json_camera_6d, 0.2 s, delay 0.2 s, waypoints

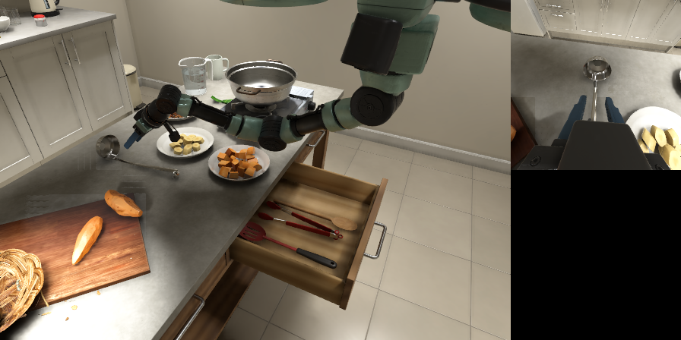R -385 -90 1067, -63 41 66, 42 -53 73, 36. Camera 813, 0 -80 -60
{"arm": {"position": [-0.385, -0.090, 1.067], "rotation": [-0.652, -0.739, -0.168, 0.418, -0.535, 0.734], "gripper": 0.036}}

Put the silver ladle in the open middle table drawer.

{"arm": {"position": [-0.385, -0.080, 1.075], "rotation": [-0.656, -0.736, -0.167, 0.418, -0.538, 0.732], "gripper": 0.036}}
